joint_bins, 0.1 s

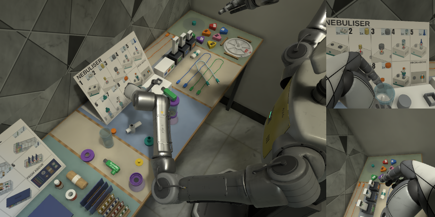R joints 57 128 -33 136 -95 82 -15, 413 -452 1305, 78 5 -63, -21 -92 -33, 104, tips 9 -10 133, 25 112 135, 7 113 135, -11 113 131. L joints 49 18 -51 93 34 -56 74, 683 -122 995, -9 -61 -78, -99 16 0, 22, tips 14 -22 134, 17 -72 135, 7 -47 73, -11 -43 65. Torso joints 802. Base. Camera 331 572 1915, 19 -56 -81, -94 -35 2

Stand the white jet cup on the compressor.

128 128 128 128 128 128 128 255 128 128 128 128 128 128 128 128 128 128 128 128 132 119 126 122 125 127 130 16 128 128 128 128 128 128 128 128 127 128 128 128 128 128 128 128
